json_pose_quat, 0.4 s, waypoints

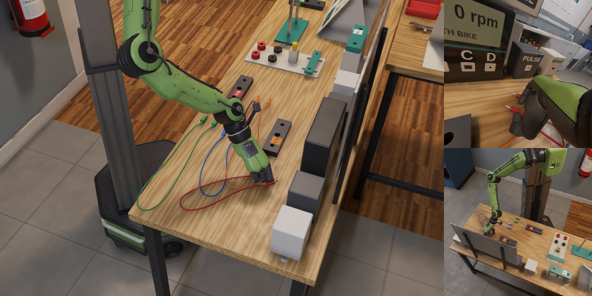R 258 -565 5, 24 4 -97, 15 -99 0, 11, tips 18 29 106, 17 66 108, 6 44 74, -10 40 66. Base. Camera -130 -1412 1042, 21 67 -71, 95 -30 0
{"arm": {"position": [0.258, -0.565, 0.005], "rotation": [0.010, -0.990, -0.075, -0.120], "gripper": 0.011, "thumb": [0.018, 0.029, 0.106], "index": [0.017, 0.066, 0.108], "middle": [0.006, 0.044, 0.074], "ring": [-0.010, 0.040, 0.066]}, "base": [0.000, 0.000, 0.000]}

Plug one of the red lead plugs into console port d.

{"arm": {"position": [0.256, -0.562, 0.001], "rotation": [0.012, -0.990, -0.074, -0.120], "index": [0.017, 0.065, 0.108]}}
